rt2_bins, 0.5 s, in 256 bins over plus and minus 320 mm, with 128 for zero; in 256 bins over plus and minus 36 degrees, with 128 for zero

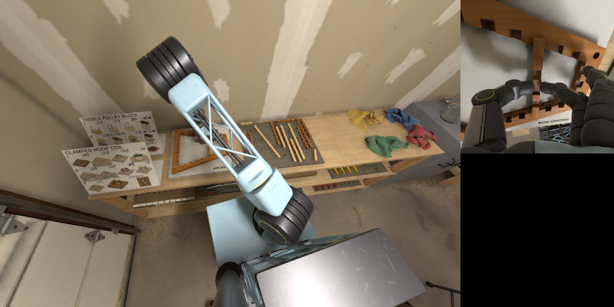R 670 156 69, -5 -15 -99, -14 -98 16, 8, tips 0 -17 158, 30 94 176, 0 14 160, -30 97 176. Base. Head -16 57. Camera 7 185 929, 52 -15 -84, -27 -96 0

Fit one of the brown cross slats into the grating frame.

0 128 127 124 128 128 128 255 128 128 128 128 128 128 128 128 128 128 128 128 128 128 128 128 128
